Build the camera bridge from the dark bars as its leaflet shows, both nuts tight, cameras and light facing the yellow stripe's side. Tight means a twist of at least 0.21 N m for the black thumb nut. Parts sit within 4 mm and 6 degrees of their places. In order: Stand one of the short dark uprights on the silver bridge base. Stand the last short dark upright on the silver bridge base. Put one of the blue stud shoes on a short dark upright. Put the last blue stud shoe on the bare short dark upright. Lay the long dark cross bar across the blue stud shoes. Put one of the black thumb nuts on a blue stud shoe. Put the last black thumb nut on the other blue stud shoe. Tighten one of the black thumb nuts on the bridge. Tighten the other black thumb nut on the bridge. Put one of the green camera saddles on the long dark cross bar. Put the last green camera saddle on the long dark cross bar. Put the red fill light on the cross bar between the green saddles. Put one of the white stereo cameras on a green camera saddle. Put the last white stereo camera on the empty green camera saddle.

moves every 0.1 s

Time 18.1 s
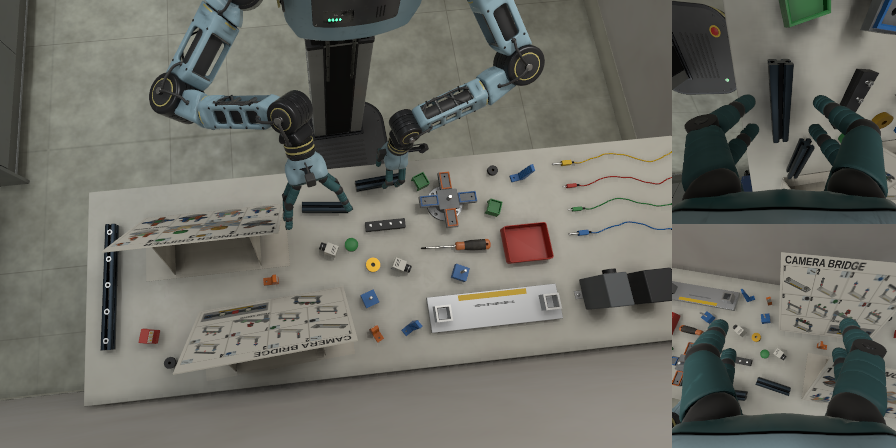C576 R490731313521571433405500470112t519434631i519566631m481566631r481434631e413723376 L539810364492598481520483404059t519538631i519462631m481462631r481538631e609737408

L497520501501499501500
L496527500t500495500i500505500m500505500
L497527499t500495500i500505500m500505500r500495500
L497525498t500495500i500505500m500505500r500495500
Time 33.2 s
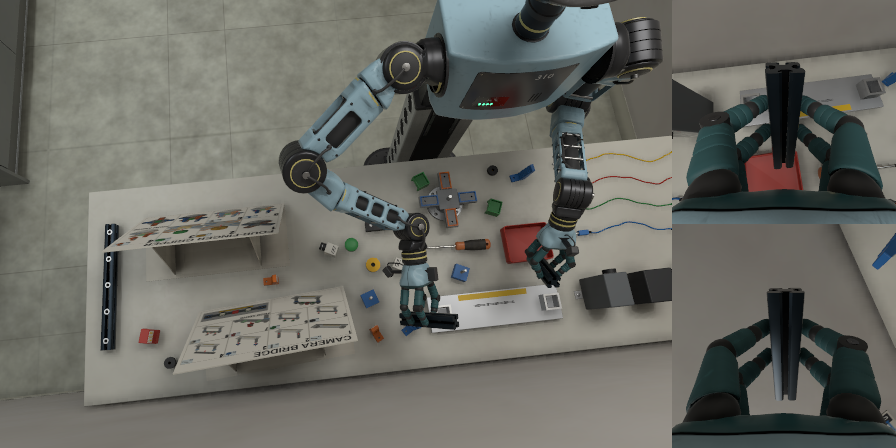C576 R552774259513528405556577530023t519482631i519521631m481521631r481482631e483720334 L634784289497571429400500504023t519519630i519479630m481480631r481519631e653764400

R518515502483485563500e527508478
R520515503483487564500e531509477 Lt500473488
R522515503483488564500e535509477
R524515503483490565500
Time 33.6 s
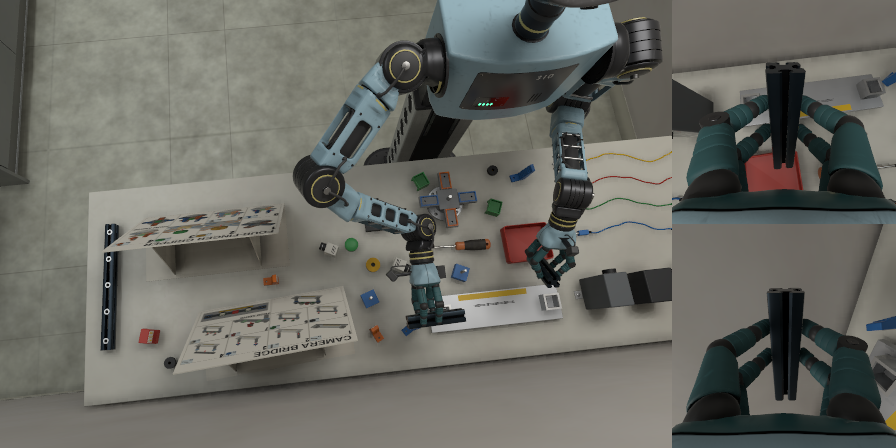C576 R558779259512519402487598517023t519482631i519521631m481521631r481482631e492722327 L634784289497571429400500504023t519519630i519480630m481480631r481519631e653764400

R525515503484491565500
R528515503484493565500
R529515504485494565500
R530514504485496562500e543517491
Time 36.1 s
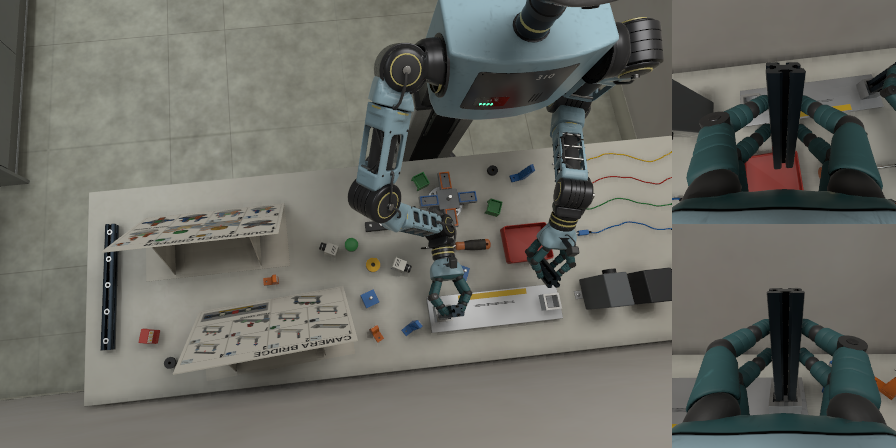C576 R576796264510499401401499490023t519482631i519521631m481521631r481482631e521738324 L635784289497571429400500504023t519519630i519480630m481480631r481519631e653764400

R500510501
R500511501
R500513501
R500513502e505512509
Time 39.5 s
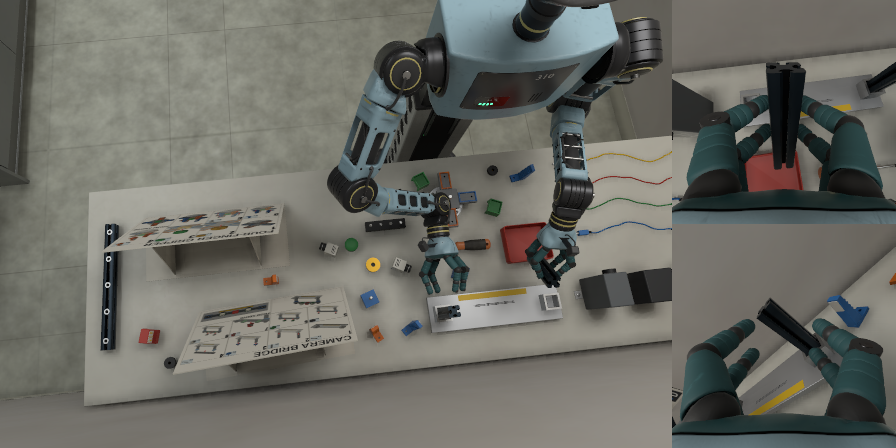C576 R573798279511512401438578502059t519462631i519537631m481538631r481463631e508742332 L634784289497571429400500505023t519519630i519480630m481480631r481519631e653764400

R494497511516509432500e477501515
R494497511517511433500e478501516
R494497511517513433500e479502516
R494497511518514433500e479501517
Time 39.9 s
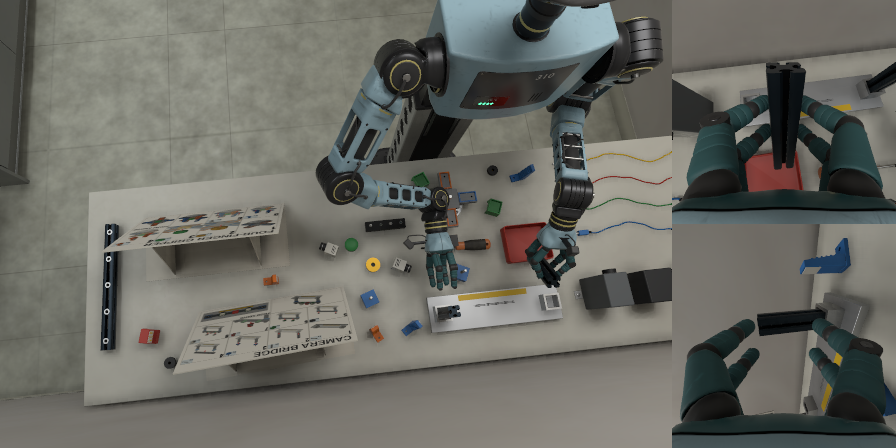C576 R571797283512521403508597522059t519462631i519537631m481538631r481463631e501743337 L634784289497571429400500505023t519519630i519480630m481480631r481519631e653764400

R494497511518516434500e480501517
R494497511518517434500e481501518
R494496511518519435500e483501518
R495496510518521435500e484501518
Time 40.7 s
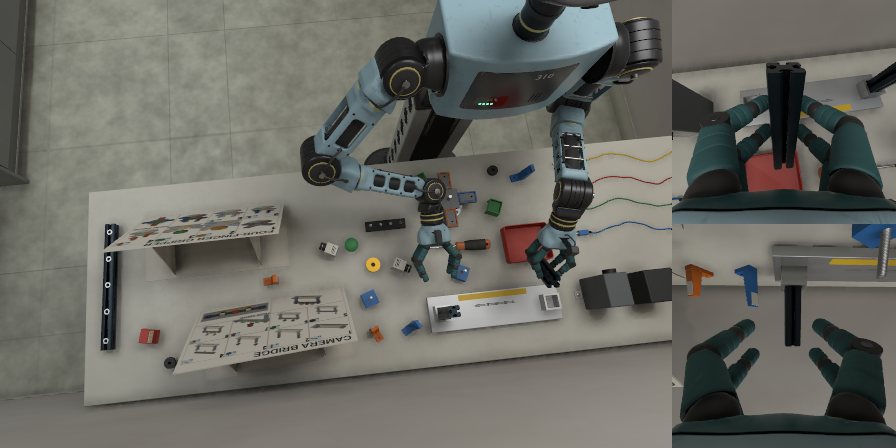C576 R568796289514540409599491512059t519462631i519537631m481538631r481463631e490744348 L634784289497571429400500505023t519519630i519480630m481480631r481519631e653764400

R495497511519529438500e488500519
R495497511519530439500e489500519
R495497511519532440500
R494497511520533441500
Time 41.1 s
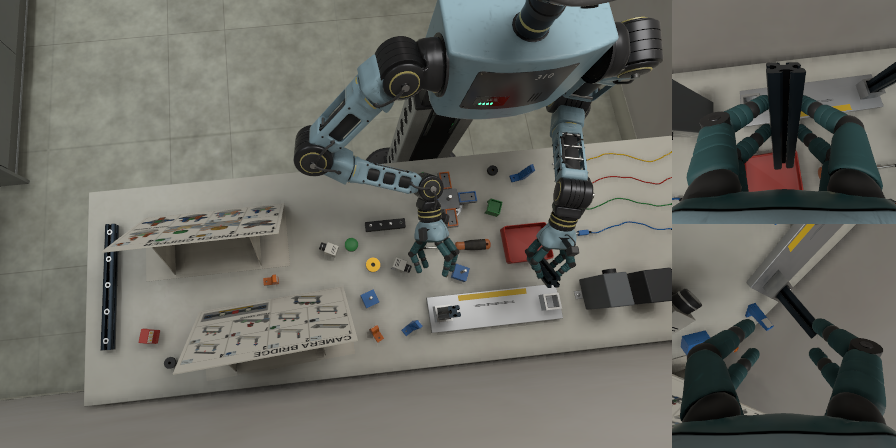C576 R566795293515549414569433474059t519462631i519537631m481538631r481463631e487744354 L634784289497571429400500505023t519519630i519480630m481480631r481519631e653764400

R495497510520535442500
R494497510520537443500
R494497510520538445500e495502519
R494497511520539446500e495501519
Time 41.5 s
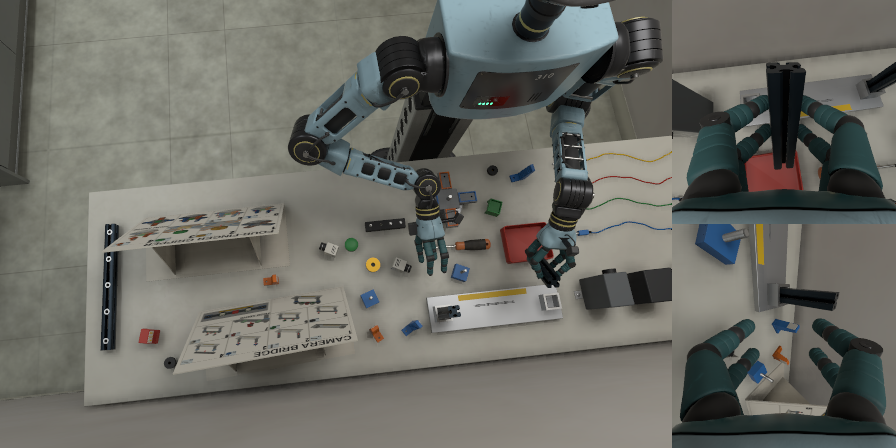C576 R564795296516557420502419442059t519462631i519537631m481538631r481463631e485744361 L634784289497571429400500505023t519519630i519480630m481480631r481519631e653764400

R495497511519541447500e496502519
R495498511520542447500
R495498510519543449500
R495498510519542452500
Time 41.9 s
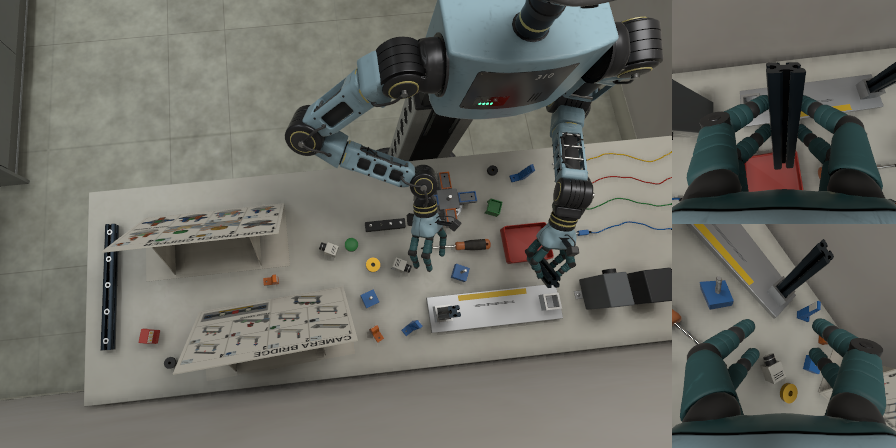C576 R562794299517565426434452443059t519462631i519537631m481538631r481463631e483745368 L634784289497571429400500505023t519519630i519480630m481480631r481519631e653764400

R495498509517539458500
R496498508515533466500e501504517
R497498506511524475500
hold
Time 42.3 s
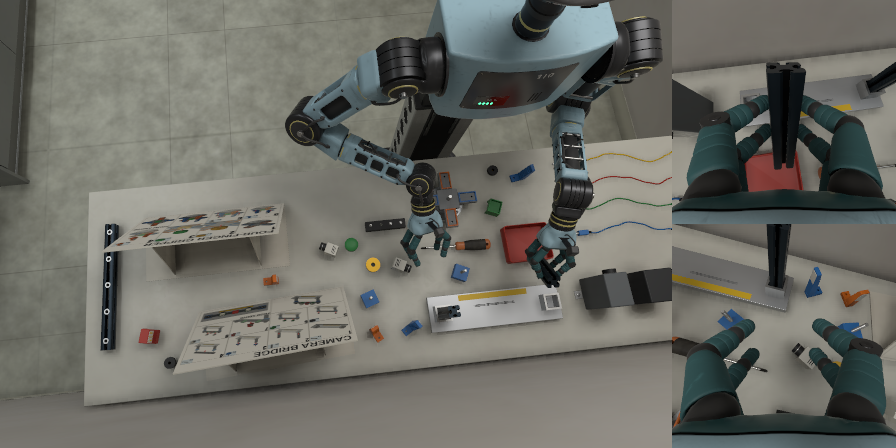C576 R561794301517570431405494470059t519462631i519537631m481538631r481463631e484746374 L634784289497571429400500505023t519519630i519480630m481480631r481519631e653764400

hold
hold
hold
hold
B500499500
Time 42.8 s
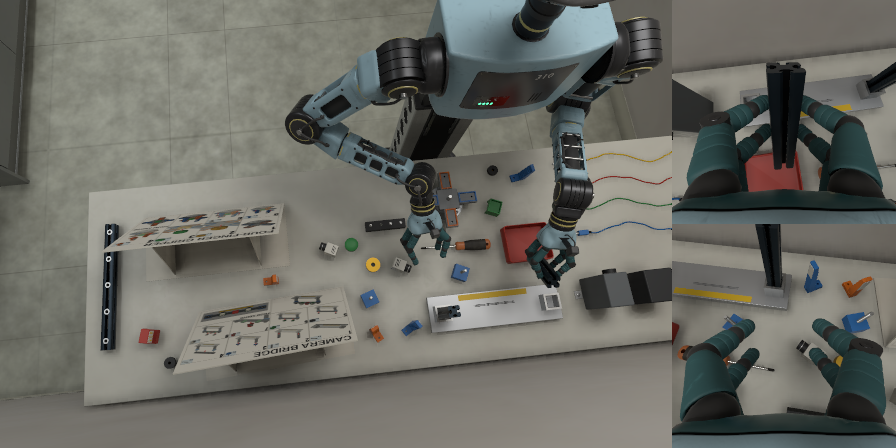C576 R561794302518571432403500475059t519462631i519537631m481538631r481463631e484746375 L634784289497571429400500504023t519519630i519480630m481480631r481519631e653764400

B500493500
B500483500
B500470500
B499459501
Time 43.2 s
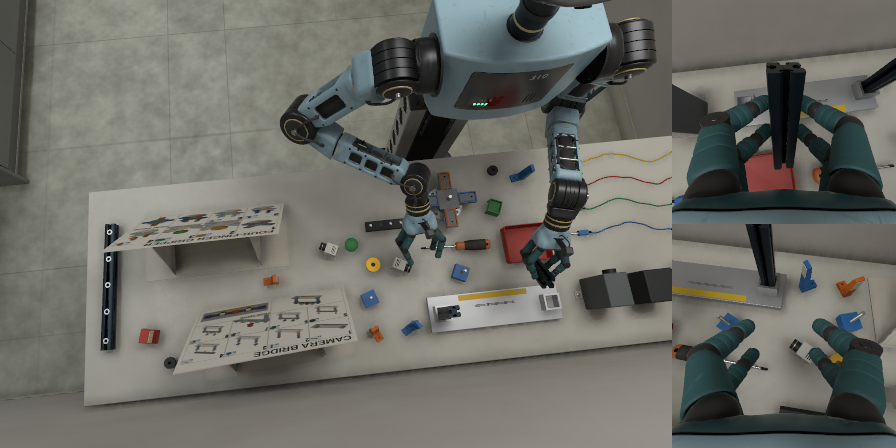C576 R556794301517571432403499475059t519462631i519537631m481538631r481463631e477746374 L629784289496571429400499505023t519519630i519480630m481480631r481519631e646764399

B499450501
B499444500
B500442500
B500444501
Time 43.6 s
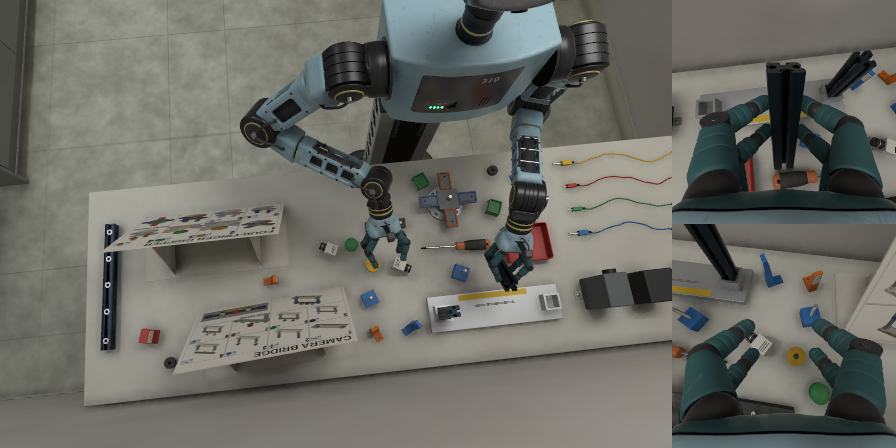C576 R531794299518571432403500475059t519462631i519537631m481538631r481463631e455746372 L605784287497571429400500504023t519519630i519480630m481480631r481519631e624764397

B499448501
B499454500
B500464500
B500476500
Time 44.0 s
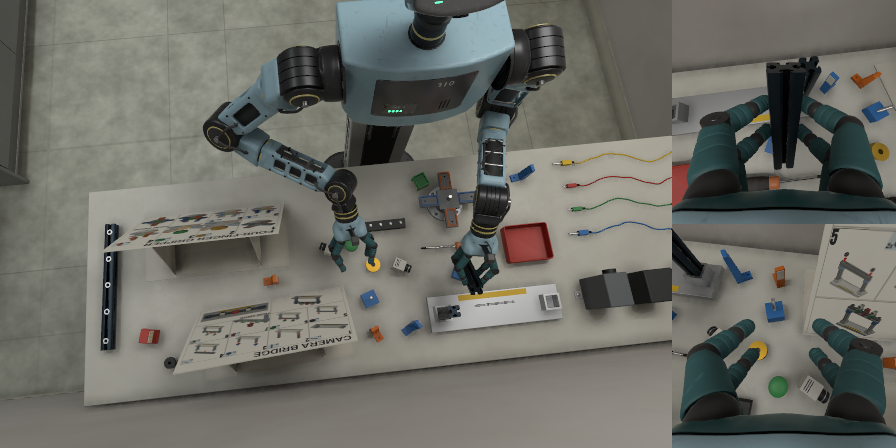C576 R511794297518571432403500474059t519462631i519537631m481538631r481463631e435746370 L585784285497571429400500504023t519519630i519480630m481480631r481519631e604764396

B500489500
hold
hold
hold
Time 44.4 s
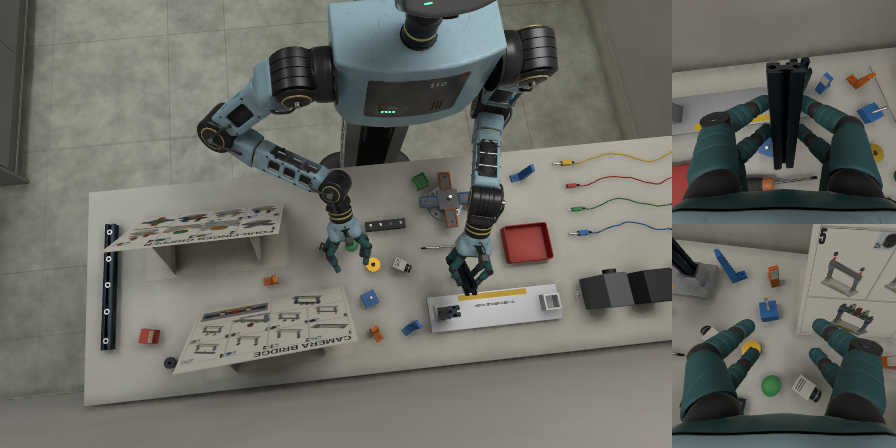C576 R510794297518571432403500474059t519462631i519537631m481538631r481463631e433747369 L584784284497571429400500504023t519519630i519480630m481480631r481519631e602764396

hold
hold
R499500501
hold
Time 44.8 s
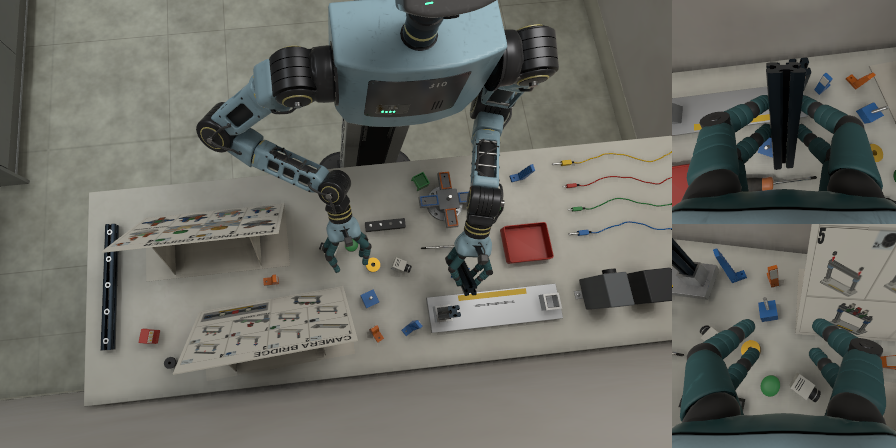C576 R509794297518571432403500474059t519462631i519537631m481538631r481463631e432746369 L583784284497571429400500504023t519519630i519480630m481480631r481519631e602764395

hold
L502500501
L509501499498500500500
L525502495493500500500
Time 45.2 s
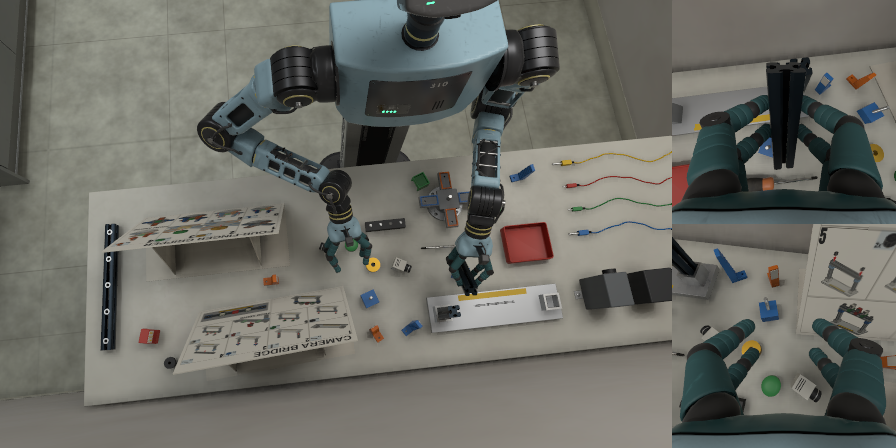C576 R510794297518571432403500474059t519462631i519537631m481538631r481463631e432746369 L584784284497570429400500504023t519519630i519480630m481480631r481519631e602764395

L551501490487500500500e535493513
L582491483479500501500
L612469477472498501500
R501499501 L631439473467497501500
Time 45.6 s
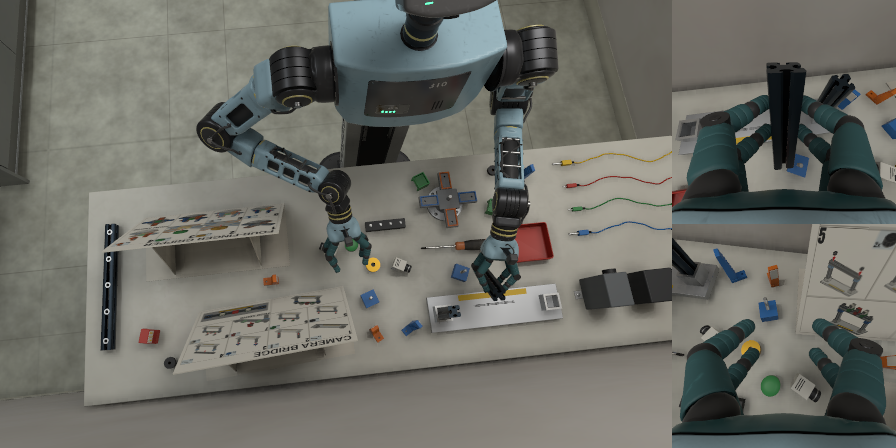C576 R509794297518571432403500474059t519462631i519537631m481538631r481463631e432746369 L604782279496557418400499504023t519519630i519480630m481480631r481519631e616761399

L634407474465495500500
L620385478467495499500
L595381485472495499500
L566397491478497499500
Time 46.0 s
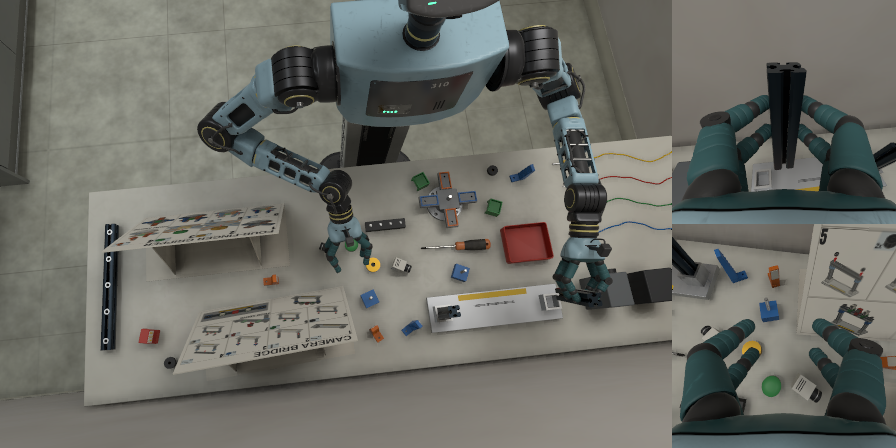C576 R510794297518571432403500474059t519462631i519537631m481538631r481463631e432746369 L644752270500526403400499500023t519519631i519480630m481480630r481520631e640748399

L538429496486498499500
L518460499
hold
hold
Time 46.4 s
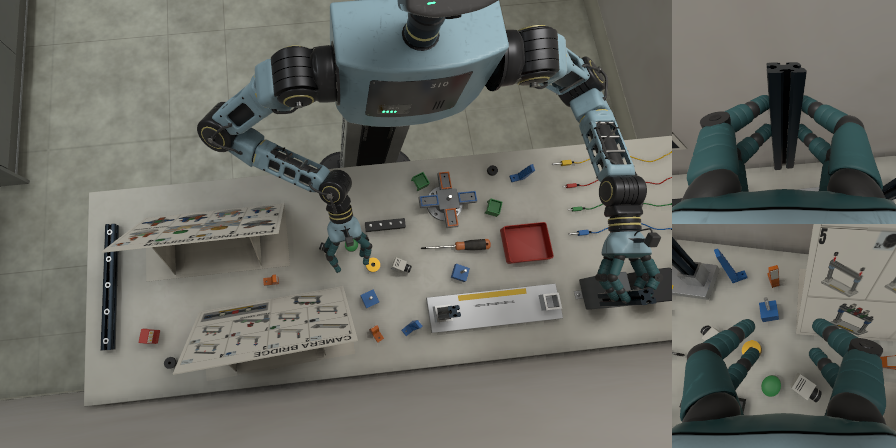C576 R510794297518571432403500474059t519462631i519537631m481538631r481463631e432746369 L653734269501514401400500499023t519519631i519480630m481480630r481520631e647742398

hold
L499499501499500500500
L499499501
L499500501
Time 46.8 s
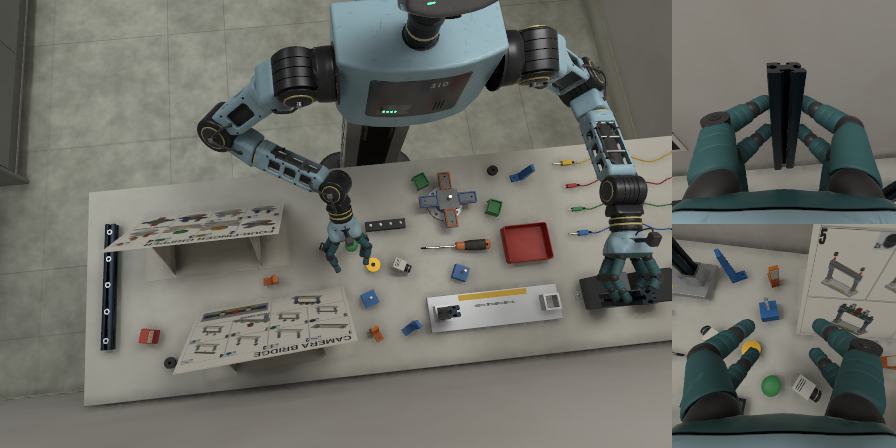C576 R510794297518571432403500474059t519462631i519537631m481538631r481463631e432746369 L653734269501513401400500499023t519519631i519480630m481480630r481520631e647742398

L502503501e496504499
L507512501500499500500e492508499
L513523502e487513499
L518535502e483516499
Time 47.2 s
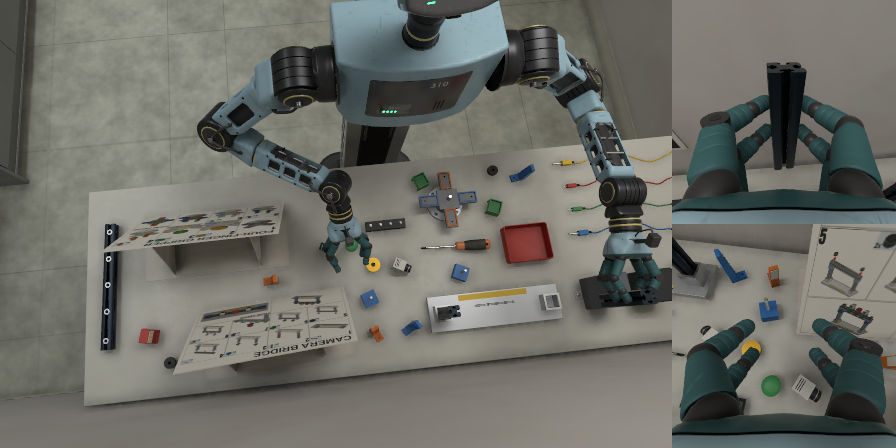C576 R510794297518571432403500474059t519462631i519537631m481538631r481463631e432746369 L655737269502513401400500498023t519519631i519480630m481480630r481520631e645744398

L519544503500499500500e479520498
L518550503e475523495
L514555503e468527491
L508560503500500500500e460530486
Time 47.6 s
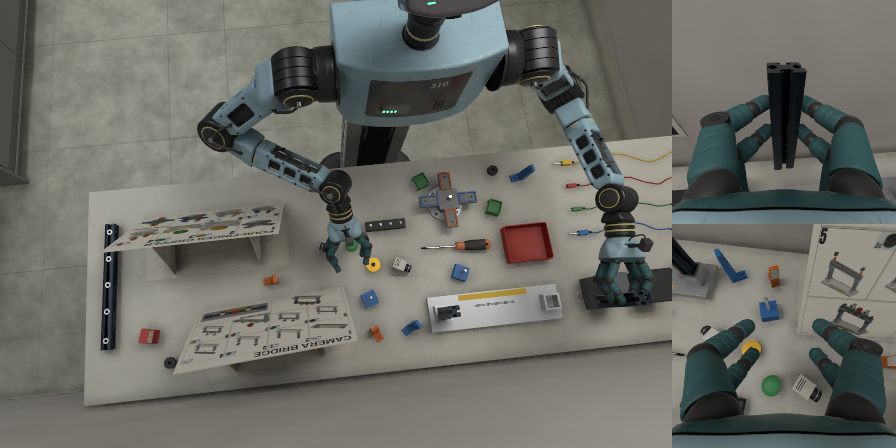C576 R510794297518571432403500474059t519462631i519537631m481538631r481463631e432746369 L662752269503513401400500497023t519519631i519480630m481481630r481520631e638751397

L500567503500501500500e453531481
L490572501e450528479
L480573500500501499500e454522480
L474565499e463515483
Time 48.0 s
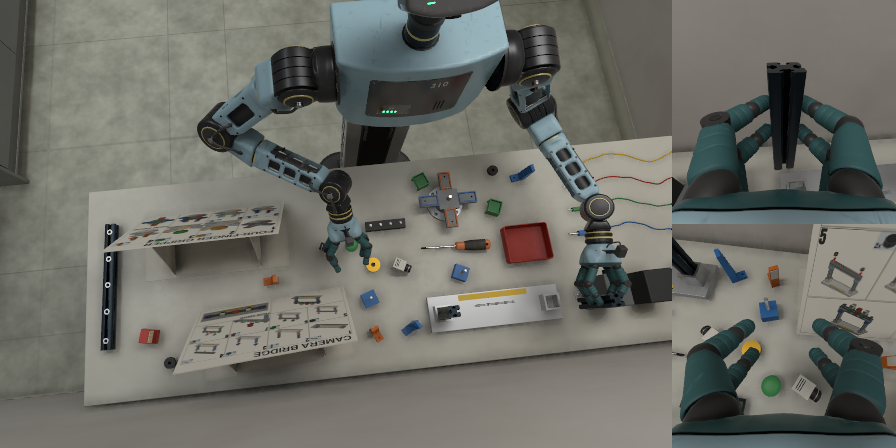C576 R510794297518571432403500474059t519462631i519537631m481538631r481463631e432746369 L660774269501513401400499499023t519519631i519480630m481481630r481520631e622760391

L474552499e473510488
L480534499e484506493
L489518500e492503497
Le498501499
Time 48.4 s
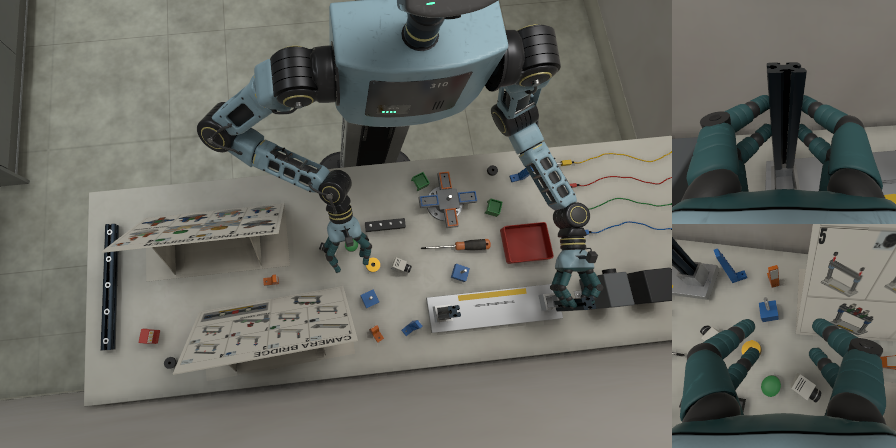C576 R510794297518571432403500474059t519462631i519537631m481538631r481463631e432746369 L654788269501513401400500499023t519520631i519480630m481481630r481520631e615763388

L498502501
hold
hold
Li501544468m501545465
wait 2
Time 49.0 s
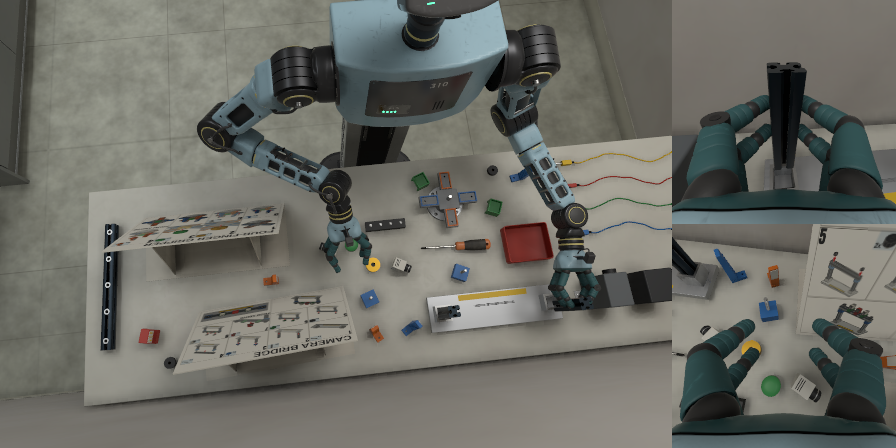C576 R510794297518571432403500474059t519462631i519537631m481538631r481463631e432746369 L653788269501514401400500499023t519520631i519480630m481481630r481520631e615763388

hold
L499499501
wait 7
L500506508499502501500
L500512513498503501500
L500515514498504501500
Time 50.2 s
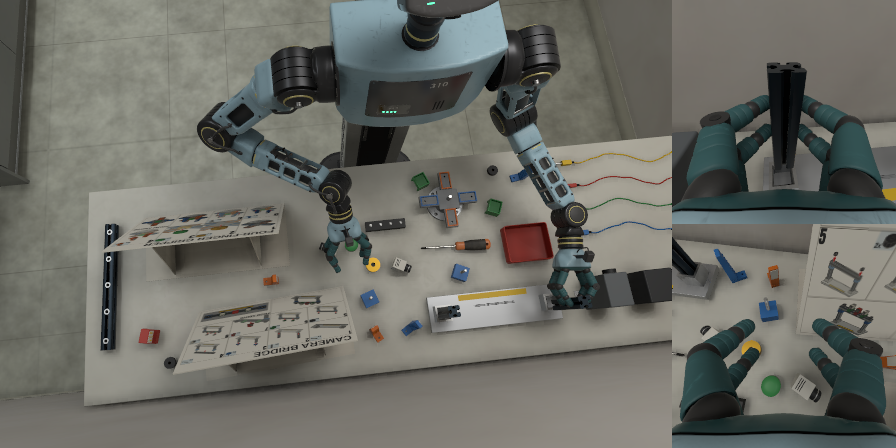C576 R510794297518571432403500474059t519462631i519537631m481538631r481463631e432746369 L653790270500513401400499500023t519520631i519480630m481481630r481520631e614763388

L500514510
L500512506
L499510503
L499509501
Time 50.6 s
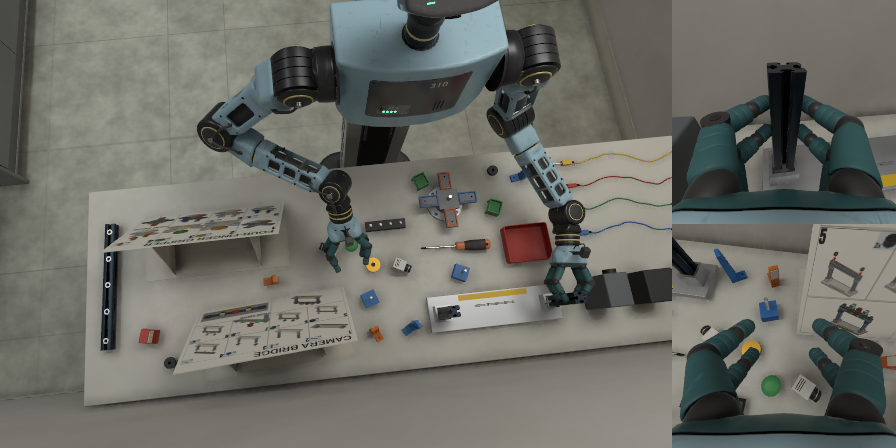C576 R510794297518571432403500474059t519462631i519537631m481538631r481463631e432746369 L653795273497512401400499503023t519520631i519480630m481481630r481520631e613764387

L500508501
L500509501
L500510501
L499512501
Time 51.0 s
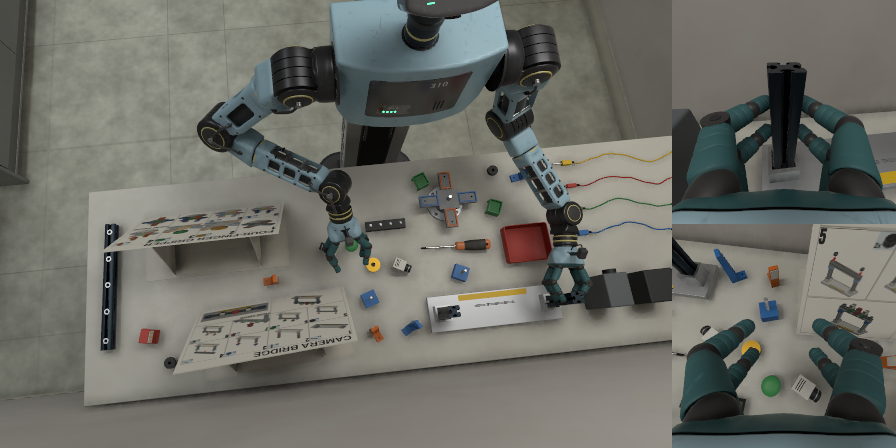C576 R510794297518571432403500474059t519462631i519537631m481538631r481463631e432746369 L653798273497512401400499503023t519520631i519480630m481481630r481520631e612764385

L500513501
L500514501
L500513501
L499509501
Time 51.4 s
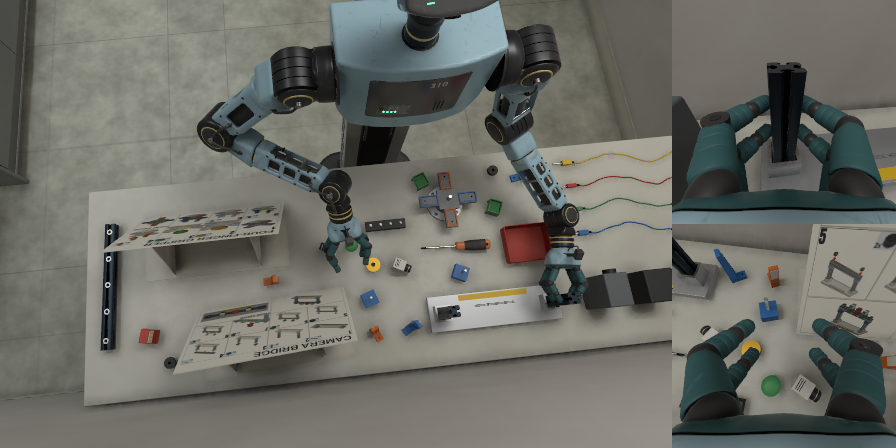C576 R510794297518571432403500474059t519462631i519537631m481538631r481463631e432746369 L653802273497511401400499503023t519520631i519480630m481481630r481520631e611764382

L499505501
hold
hold
hold
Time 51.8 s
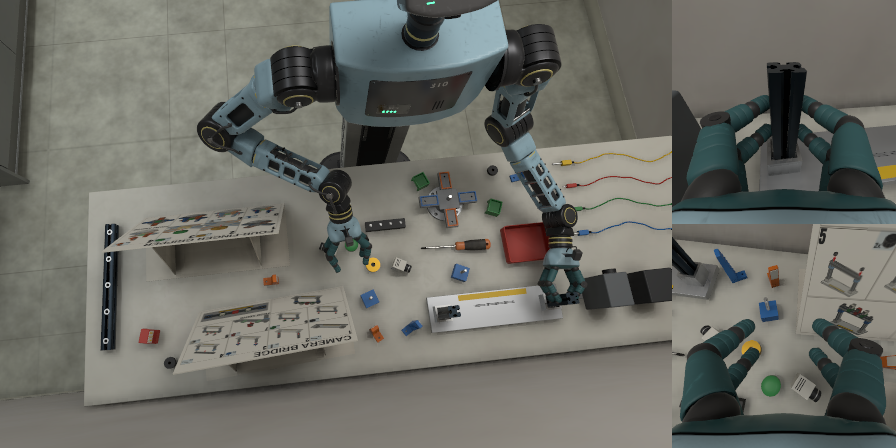C576 R510794297518571432403500474059t519462631i519537631m481538631r481463631e432746369 L653803273497512401400499503023t519520631i519480630m481480630r481520631e611764381

hold
Lt500485495i500526488m500527487r500474489
Lt499500500i500500501m500499500r500499500
Lt500502500i500498500m500498500r500502500
Lt500504500i500496500m500496500r500504500
Lt500510500i500490500m500491500r500510500
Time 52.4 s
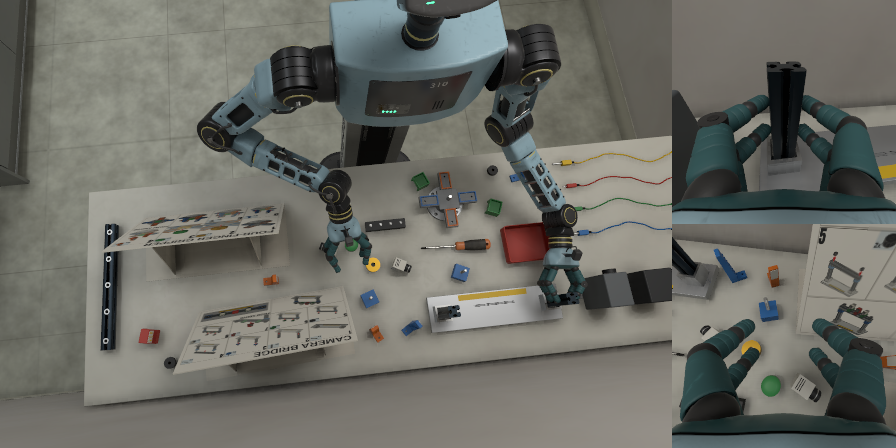C576 R510794297518571432403500474059t519462631i519537631m481538631r481463631e432746369 L653804273497512401400499503031t518523631i519476631m481477631r481523631e611764381

Lt500523499i500476499m500477499r500523499
L500499501499500500500t500519500i500481500m500481500r500519500
Lt500511500i500488500m500487500
hold
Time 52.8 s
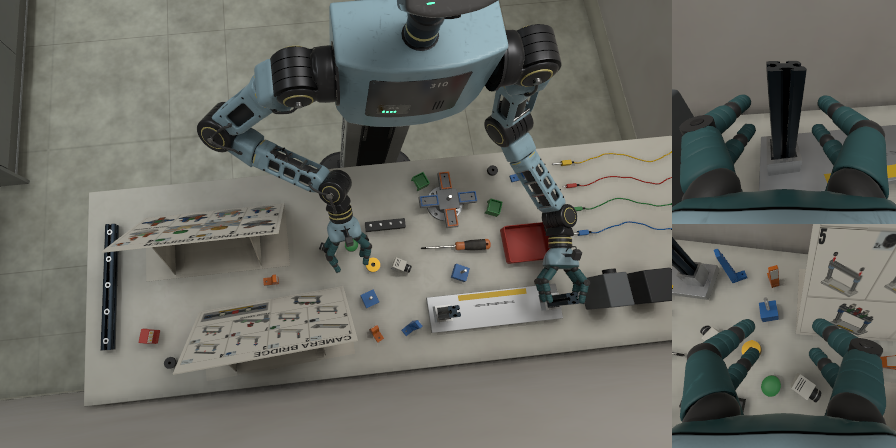C576 R510794297518571432403500474059t519462631i519537631m481538631r481463631e432746369 L653804273497511401400499503069t518543631i519458631m481458631r481542631e611764381

hold
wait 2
L500498503
L500495508
L500491514
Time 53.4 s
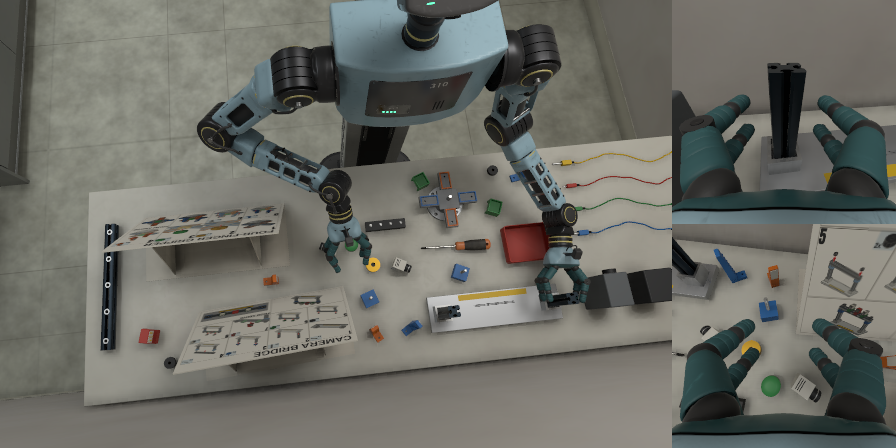C576 R510794297518571432403500474059t519462631i519537631m481538631r481463631e432746369 L653803274497511401400499502069t518543631i519457631m481457631r481543631e611764382

L500487521
L500481525
L500474526
L500463521e505494537
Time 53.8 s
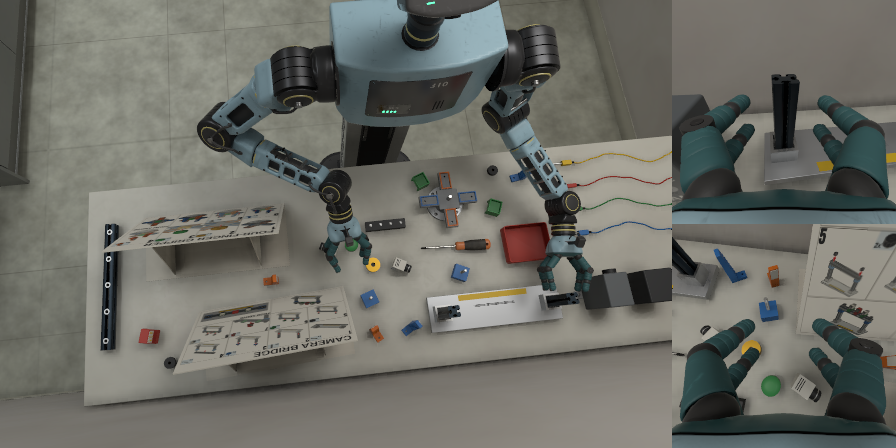C576 R510794297518571432403500474059t519462631i519537631m481538631r481463631e432746369 L654797281498512401400499502069t518543631i519457631m481457631r481543631e610764390

L500450513
L500439507
L500430503
L499425501
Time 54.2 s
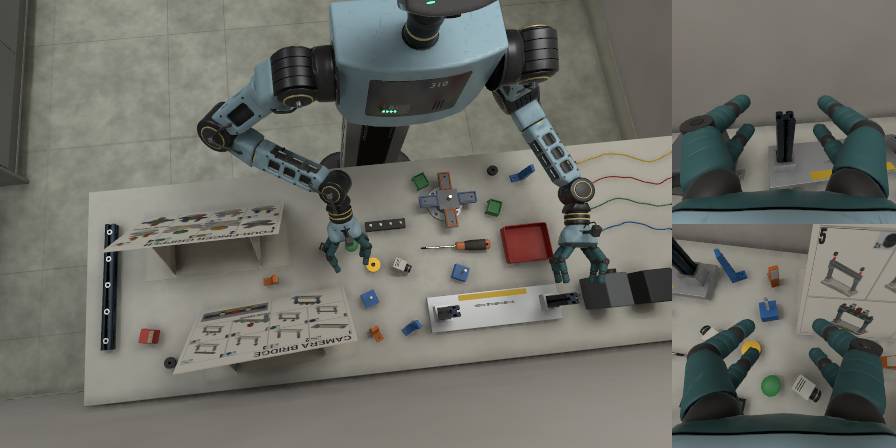C576 R510794297518571432403500474059t519462631i519537631m481538631r481463631e432746369 L654778284498512401400499502069t518543631i519457631m481457631r481543631e616760402

L498422501
L498423501
L497427500
L497434500
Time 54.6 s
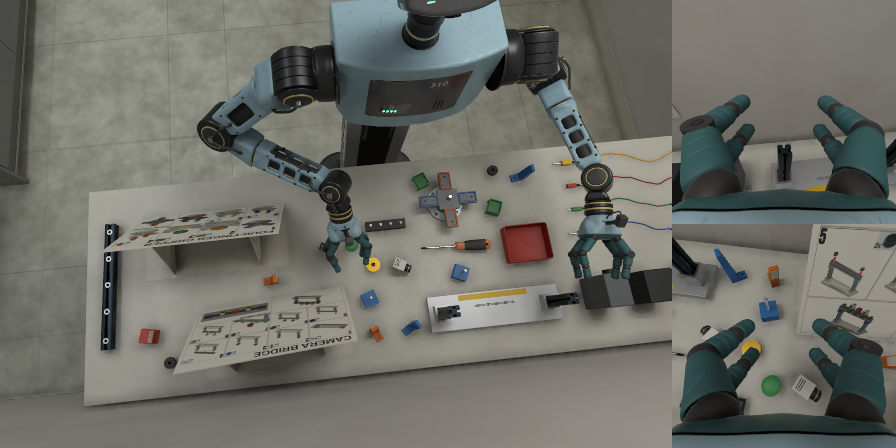C576 R510794297518571432403500474059t519462631i519537631m481538631r481463631e432746369 L654755284498512401400499502069t518543631i519457631m481457631r481543631e630751411

L497444499
L497460500
L498476500e509493500
hold
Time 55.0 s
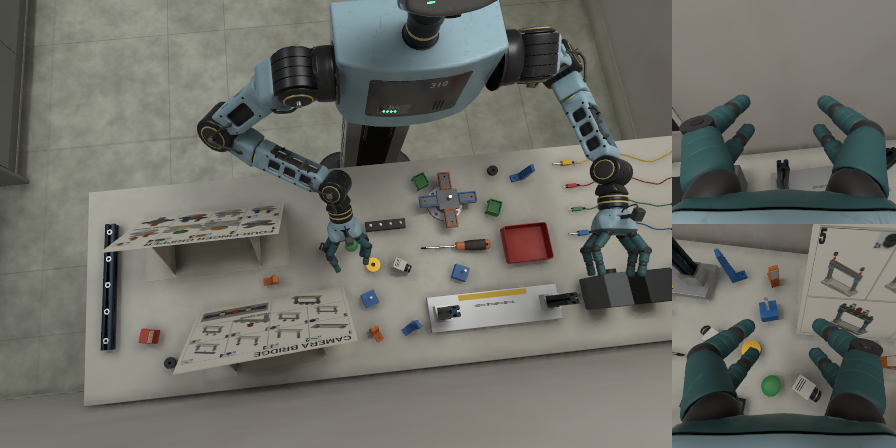C576 R510794297518571432403500474059t519462631i519537631m481538631r481463631e432746369 L654743283497511401400499503069t518543631i519457631m481457631r481543631e637745412

L499496501500500500500
L499498501
hold
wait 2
L496501500
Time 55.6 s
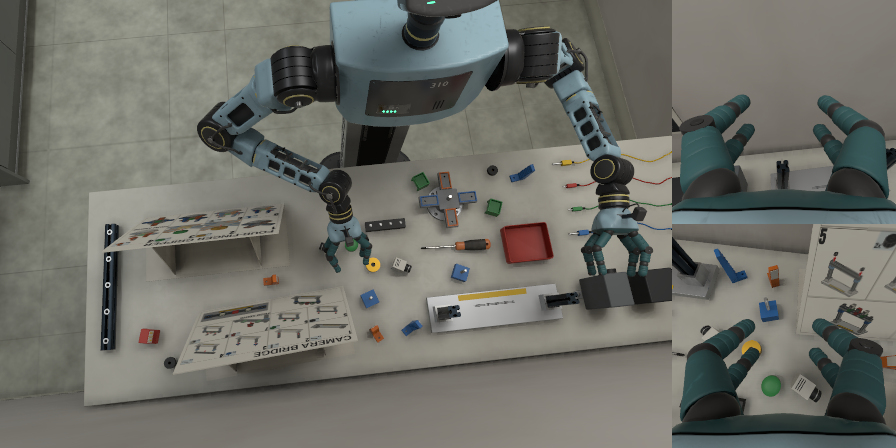C576 R510794297518571432403500474059t519462631i519537631m481538631r481463631e432746369 L654742283497512401400499502069t518543631i519457631m481457631r481543631e638745412

L484510497504503501500
L462527492510509502500
L434547489518515503500
L409565491526519502500e504506481
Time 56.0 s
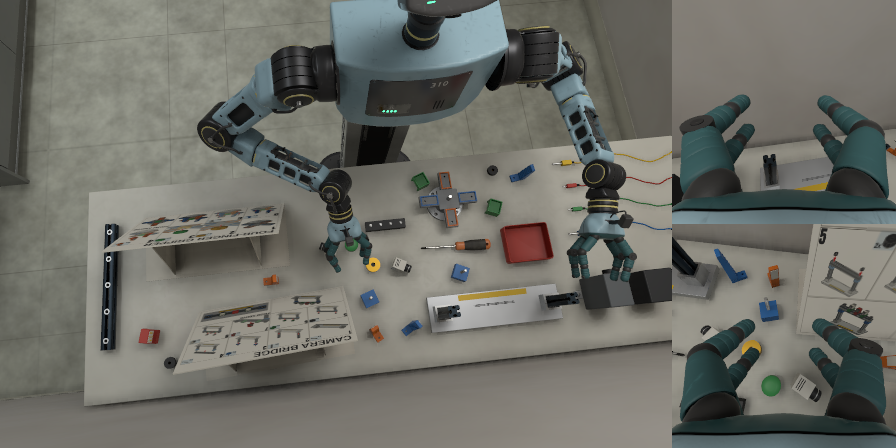C576 R510794297518571432403500474059t519462631i519537631m481538631r481463631e432746369 L644749281490520402401497510069t518543631i519457631m481457631r481543631e638746410

L393578500533521500500e505506476
L390584512537520496500e507505474
L400581525537516492500e507505473
L417571533533511488500e507503474
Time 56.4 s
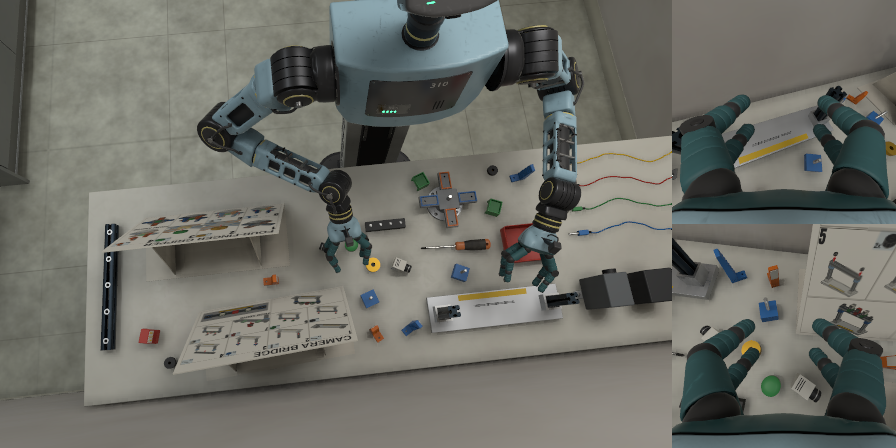C576 R510794297518571432403500474059t519462631i519537631m481538631r481463631e432746369 L610775283472553420404492528069t518543631i519457631m481457631r481543631e638749403

L438558536527506486500e507502477
L458542532520503486500e506500481
L474527524513501490500e505500486
L487514514507500494500e503499491
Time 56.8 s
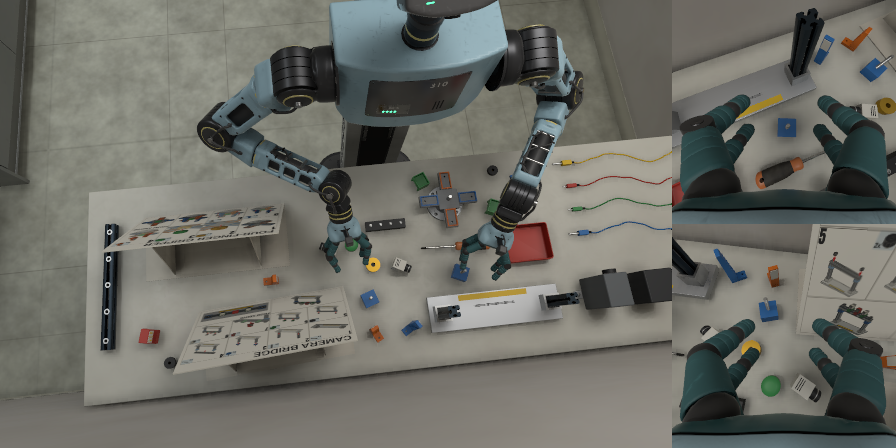C576 R510794297518571432403500474059t519462631i519537631m481538631r481463631e432746369 L594792293478574437405499531069t518543631i519457631m481457631r481543631e639750397

hold
hold
hold
hold
